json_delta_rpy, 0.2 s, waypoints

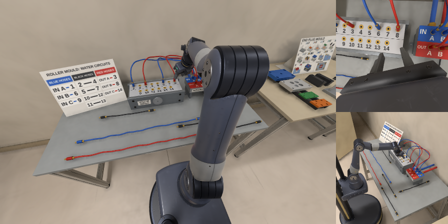R 612 -54 1026, 45 14 -88, 37 -93 4, 46. Base. Head -11 50. Camera 16 138 1425, 62 -13 -77, -20 -98 0

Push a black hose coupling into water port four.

{"arm": {"position": {"x": -17.7, "y": 16.8, "z": 8.5}, "rotation": {"roll": -3.3, "pitch": 5.6, "yaw": 7.4}}}
